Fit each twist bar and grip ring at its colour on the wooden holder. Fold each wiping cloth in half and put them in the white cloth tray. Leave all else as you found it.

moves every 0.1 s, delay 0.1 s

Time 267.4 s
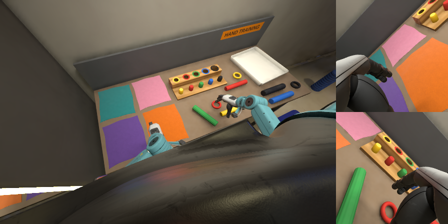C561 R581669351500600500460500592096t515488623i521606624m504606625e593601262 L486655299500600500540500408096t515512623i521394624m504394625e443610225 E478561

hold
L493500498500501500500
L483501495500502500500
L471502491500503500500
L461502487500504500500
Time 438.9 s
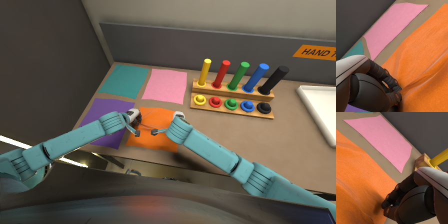C558 R509642319500600500518500598000t513546623i522553626m504554625e567605257 L458650326500600500482500402000t518452621i524443626m505454622e394593260 E509557

Rt501501500
Rm500499499
R499501500
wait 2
Rt501502500
Rm500499500
R499500499 Lt500481490i496520492m500503499
R497501491t501495500i500504500m500503500 Lt500485493i496516493m500502500
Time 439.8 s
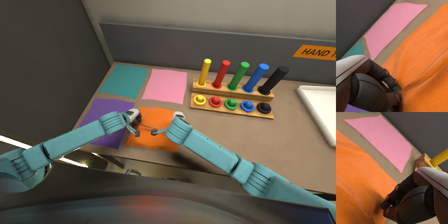C558 R509643318500600500518500598000t513545623i522552626m504554625e567605257 L458650326500600500482500402000t518452621i524443626m505454622e394593260 E509557

R496501483500500501500t501484501i501513501m500509500 Lt499488495i496514494m500501500
R498501486t501479501i502518501m499520502 Lt498490496i495512495m500500501
R499500495t501480501i500517500m500516500 Lt498492497i497512496m500499501
Ri499510499 Lt498493497i498511496
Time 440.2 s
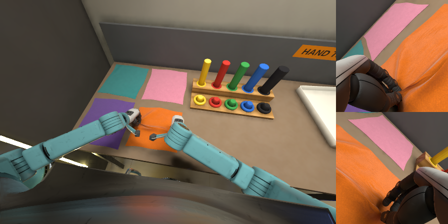C558 R507643314499600500518500598015t514533624i523563627m503562626e567606254 L458650327500600501482501402000t518453622i522442626m505454622e394593260 E509557

Rt501495501i498504499 Lt498494498
Rt501499500 Lt498495498i499511496m500498501
Rm501500500 Li499510496
hold
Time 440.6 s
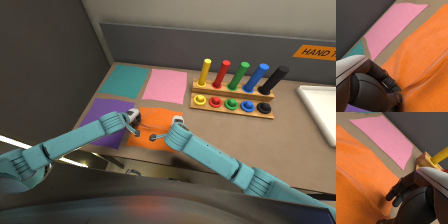C558 R507643313499600500518500598036t515522624i522573626m504572625e567606254 L458650327500600501482501402000t518453622i522441626m505454622e394593260 E509557

Lt498496498
hold
R500501500 Li498510497
R500506500 Lt498496499
R500511500
R500513500
R500512500e502500500
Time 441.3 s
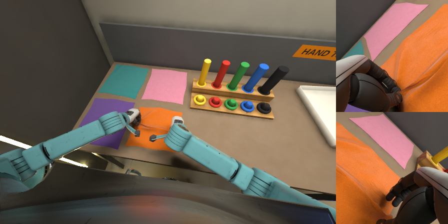C558 R507645314499600500518500598036t515522624i522573626m504572625e567606254 L458650327500600501482501402000t518454622i521441626m505454622e394593260 E509557

R500510500
R500507500
R500504500
hold
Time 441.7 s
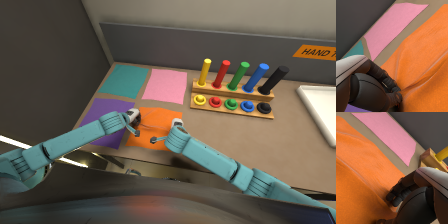C558 R507649313499600500518500598036t515522624i522573626m504572625e568607253 L458650326500600501482501402000t518453622i521441626m505454622e394593260 E509557

hold
hold
R500501500
R500502500
R500502500
